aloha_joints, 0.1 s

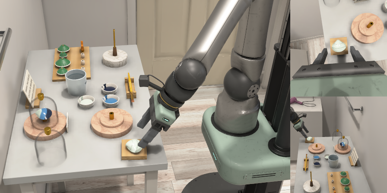R joints -22 -4 19 132 -40 35 77, 394 201 66, 52 -5 -85, -10 -99 -1, 72. Torso joints 320. Camera 514 1023 777, -12 -81 -58, -99 14 1
[-0.389, -0.064, 0.330, 2.308, -0.690, 0.611, 1.347, 0.65, 0.320]

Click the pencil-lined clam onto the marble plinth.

[-0.376, -0.008, 0.329, 2.310, -0.771, 0.578, 1.412, 0.65, 0.320]
